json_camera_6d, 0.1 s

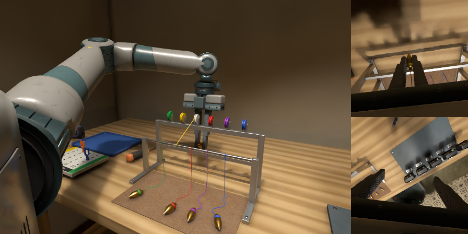R 389 -83 305, 1 97 23, 32 22 -92, 128. L 86 90 700, -5 99 12, 86 10 -49, 15. Camera 332, -1 -97 -24
{"right": {"position": [0.389, -0.083, 0.305], "rotation": [0.946, -0.085, 0.313, 0.324, 0.216, -0.921], "gripper": 0.128}, "left": {"position": [0.086, 0.090, 0.700], "rotation": [0.500, -0.081, 0.862, 0.865, 0.104, -0.492], "gripper": 0.015}}

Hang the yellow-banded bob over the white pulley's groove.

{"right": {"position": [0.389, -0.083, 0.305], "rotation": [0.946, -0.086, 0.313, 0.324, 0.218, -0.921], "gripper": 0.128}, "left": {"position": [0.080, 0.098, 0.692], "rotation": [0.497, -0.034, 0.867, 0.865, 0.103, -0.492], "gripper": 0.015}}
